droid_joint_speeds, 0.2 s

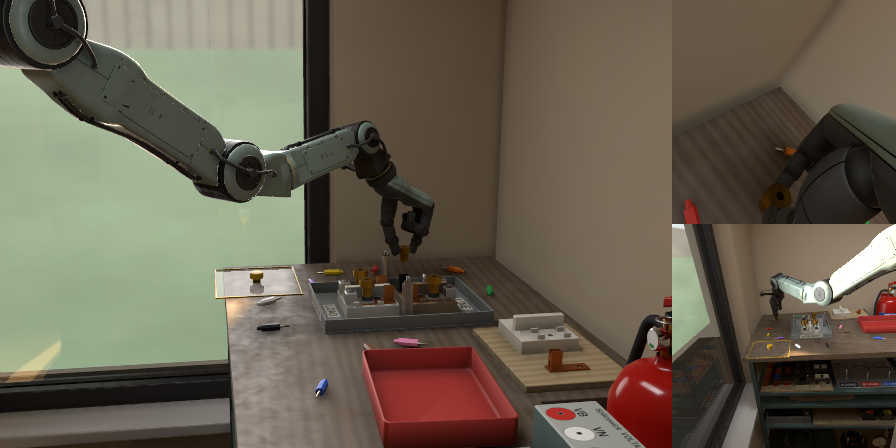R joints -37 50 49 -16 -66 27, 739 447 68, -1 0 -100, 98 20 -1, 9, tips 20 36 148, 21 76 150, 9 53 76, -14 51 67. Torso joints 640. Base. Camera 219 -1144 500, 22 95 -22, 97 -23 0

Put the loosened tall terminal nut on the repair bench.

[-0.08, 0.10, -0.32, -0.22, 0.11, 0.43, 1.00, 0.000, 0.000, 0.000, 0.000, 0.000, 0.000, 0.000, 0.000, 0.000, 0.000, 0.000, 0.000, 0.000, 0.000, 0.000, 0.00]
